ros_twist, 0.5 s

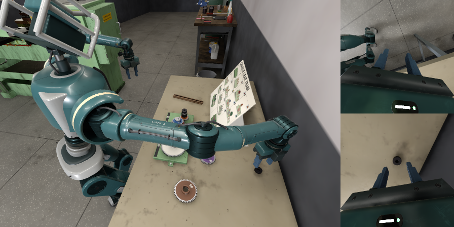R 491 -610 69, 0 0 -100, 89 -46 0, 50. L 419 292 132, 0 0 -100, 100 0 0, 46. Base. Camera -33 -674 687, 47 59 -66, 77 -64 -3

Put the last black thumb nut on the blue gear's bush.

right_twist: {linear: {x: 0.000, y: -0.002, z: -0.085}, angular: {x: 0.01, y: -0.02, z: -0.16}}
right_gripper: {position: 0.050}
left_twist: {linear: {x: 0.000, y: 0.000, z: 0.000}, angular: {x: 0.00, y: 0.00, z: 0.00}}
left_gripper: {position: 0.046}
cmd_vel: {linear: {x: 0.000, y: 0.000}, angular: {z: 0.000}}
